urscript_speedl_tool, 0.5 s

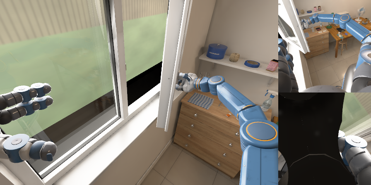R 223 433 717, -64 32 70, 44 -60 67, 0, tips 0 -9 109, 15 4 109, -16 4 109. L -167 177 174, 86 19 47, 48 1 -88, 115, tips 0 72 116, 15 -71 117, -15 -71 117. Camera 1789, 0 58 81, 100 0 0

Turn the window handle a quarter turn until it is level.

speedl(in_tool([0.030, 0.057, -0.005, -0.38, 0.18, -0.55]), a=5) # right
rq_move(253) # right
set_thumb([0.000, -0.025, 0.020]) # right
set_index([0.001, 0.022, 0.013]) # right
set_middle([0.000, 0.023, 0.013]) # right
speedl(in_tool([0.000, 0.000, 0.000, 0.00, 0.00, 0.00]), a=5) # left
rq_move(0) # left
set_thumb([0.000, 0.000, 0.000]) # left
set_index([0.000, 0.000, 0.000]) # left
set_middle([0.000, 0.000, 0.000]) # left
